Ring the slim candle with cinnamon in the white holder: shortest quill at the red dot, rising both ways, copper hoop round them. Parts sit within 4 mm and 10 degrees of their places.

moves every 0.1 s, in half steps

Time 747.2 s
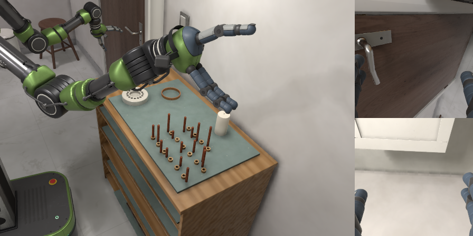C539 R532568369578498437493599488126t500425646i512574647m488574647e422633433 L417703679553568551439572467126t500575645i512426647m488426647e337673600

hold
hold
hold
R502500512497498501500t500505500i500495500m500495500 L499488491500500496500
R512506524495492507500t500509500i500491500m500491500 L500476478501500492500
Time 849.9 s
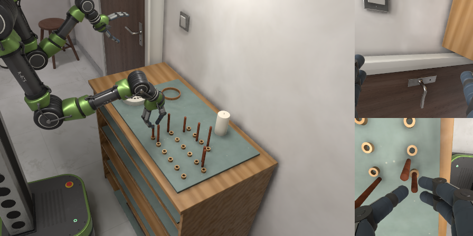C539 R490714502500600500415500447014t500484646i512515647m488515647e394680470 L438666638577538552469593479126t500575645i512426647m488426647e344681575

R498510499
R498520499499500497500t500501500i500499500m500499500
R498524499t500502499i500498499m500497499
R498520499t500501500i500499500m500499500
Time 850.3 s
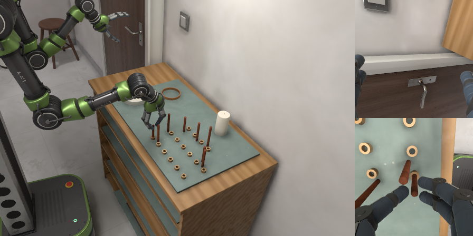C539 R490717502500600500415500447012t500485645i512514646m488514647e394680470 L438666638577538552469593479126t500575645i512426647m488426647e344681575

R498512499500500500500t500501500m500499500
hold
hold
Rt500504500i500496500m500495500
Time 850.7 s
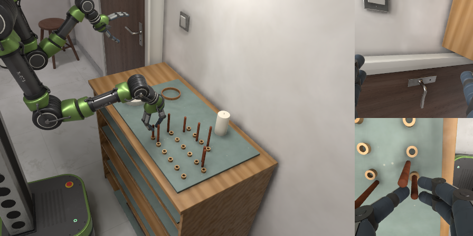C539 R490718502500600500415500447011t500485645i512514647m488513647e393680470 L438666638577538552469593479126t500575645i512426647m488426647e344681575

Rt500505500i500495500m500494500
Rt500505500i500495500m500494500
Rt500499500i500495500m500499499
Rt500499500i500495500
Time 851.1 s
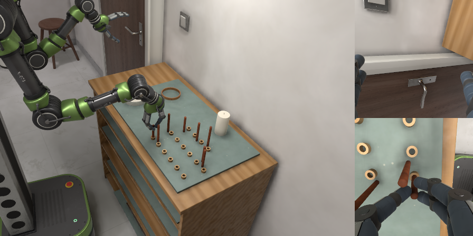C539 R490718502500600500415500447005t500488646i512509647m488511648e393680470 L438666638577538552469593479126t500575645i512426647m488426647e344681575

Rt500504498i500499499m500496498
Rm500496499
R498494499
R498488499t500503499
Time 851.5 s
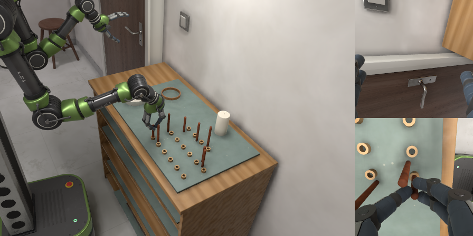C539 R490718502500600500415500447003t500489645i512507646m488511647e393680470 L438666638577538552469593479126t500575645i512426647m488426647e344681575

R498478499
R498472499
R498476499
hold
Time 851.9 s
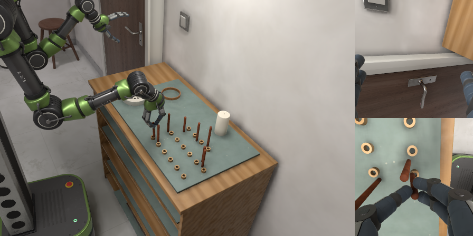C539 R490714502500600500415500447003t500489645i512507646m488511647e394680470 L438666638577538552469593479126t500575645i512426647m488426647e344681575

hold
hold
hold
R498490506500498500500
R495482517500496500500
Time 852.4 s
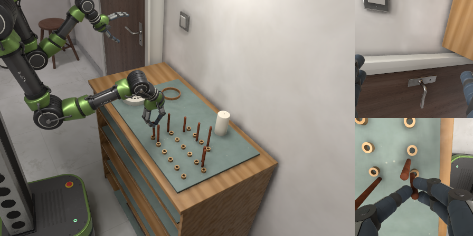C539 R490713503500600500415500447003t500489645i512507646m488511647e394680470 L438666638577538552469593479126t500575645i512426647m488426647e344681575

R489468543500490500500
R483460571501484503500
R477464597500478504500
R473474617500474504500
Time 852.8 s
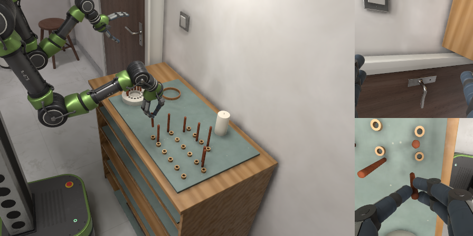C539 R487708514499600500420499439003t500489645i512507646m488511647e397679473 L438666638577538552469593479126t500575645i512426647m488426647e344681575

R470488628500472504500
R469494632500472504500
R468498634500472504500
R468498634500470504500
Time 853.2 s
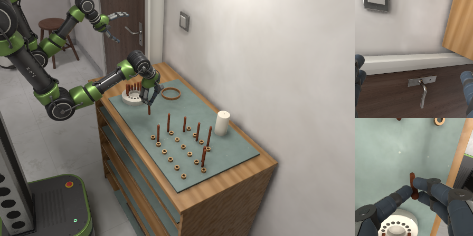C539 R483707535496600499431497428003t500489645i512507646m488511647e401677480 L438666638577538552469593479126t500575645i512426647m488426647e344681575

R468498634500470504500
R468498634500470504500
R468498634500470504500
R468498634500470504500
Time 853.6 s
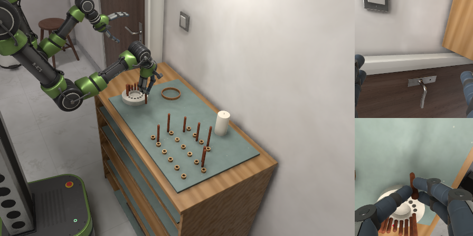C539 R478707557494600497444494417003t500489645i512507646m488511647e406673490 L438666638577538552469593479126t500575645i512426647m488426647e344681575

R469498632501470503500
R469498630499472502500
R473504617500474500500
R476512598502478501500
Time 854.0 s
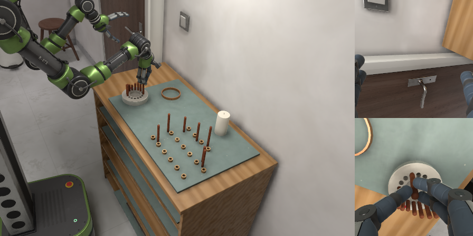C539 R474708575493600496456493410003t500489645i512507646m488511647e410667501 L438666638577538552469593479126t500575645i512426647m488426647e344681575

R483512567
R489508537503492499500
R494502515
hold
